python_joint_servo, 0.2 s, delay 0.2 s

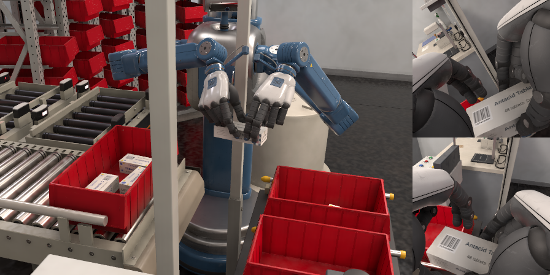R joints 97 8 -77 80 -119 72 -88, 834 234 348, 6 51 -86, 99 -12 -1, 34, tips 22 29 176, 22 105 178, 9 64 89, -14 61 79, -31 60 72. L joints 69 41 -31 97 57 -89 28, 844 291 347, 15 -18 -97, -98 13 -17, 88, tips 22 -12 177, 33 -121 178, 9 -121 178, -14 -57 94, -30 -56 85. Torso joints 271. Camera 2142 467 926, -88 -23 -42, -26 97 1
right.servo_j([1.688, 0.145, -1.337, 1.404, -2.078, 1.252, -1.540])
right.gripper.move(0.034)
right.move_thumb(0.022, 0.029, 0.176)
right.move_index(0.022, 0.105, 0.178)
right.move_middle(0.009, 0.064, 0.089)
right.move_ring(-0.014, 0.061, 0.079)
right.move_little(-0.031, 0.060, 0.072)
left.servo_j([1.199, 0.716, -0.541, 1.689, 0.996, -1.556, 0.491])
left.gripper.move(0.088)
left.move_thumb(0.022, -0.012, 0.177)
left.move_index(0.033, -0.121, 0.178)
left.move_middle(0.009, -0.121, 0.178)
left.move_ring(-0.014, -0.057, 0.094)
left.move_little(-0.030, -0.056, 0.085)
torso.move(0.271)

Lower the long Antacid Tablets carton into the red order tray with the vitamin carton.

right.gripper.move(0.019)
right.move_thumb(0.023, 0.039, 0.175)
right.move_index(0.023, 0.094, 0.176)
right.move_ring(-0.014, 0.062, 0.079)
left.servo_j([1.188, 0.715, -0.542, 1.697, 0.992, -1.552, 0.497])
left.move_ring(-0.015, -0.057, 0.094)
left.move_little(-0.030, -0.056, 0.084)
